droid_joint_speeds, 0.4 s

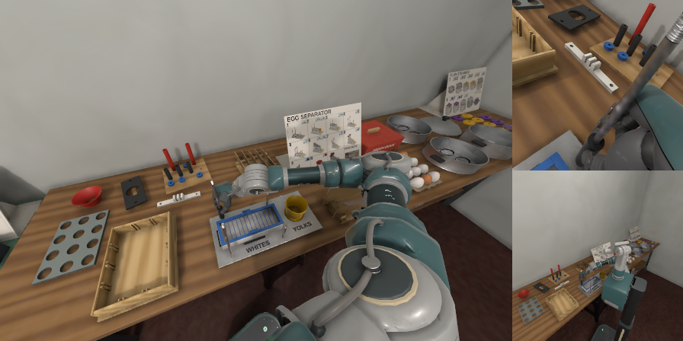R joints 53 68 -74 122 -129 42 -127, 472 -139 85, -5 30 -95, 97 25 3, 4, tips 16 35 124, 15 63 125, 7 45 62, -10 43 56, -22 42 51. Torso joints 741. Base. Head -35 45. Camera 119 -51 625, 58 -40 -71, -57 -82 0

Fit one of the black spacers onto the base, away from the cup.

[0.02, -0.02, -0.13, -0.06, -0.10, -0.09, 0.06, 1.00, -0.004, -0.003, 0.000, 0.000, 0.000, 0.000, 0.000, 0.000, 0.000, 0.000, 0.000, 0.000, 0.000, 0.000, 0.000, 0.000, 0.000, 0.000, 0.000, 0.00, 0.00]
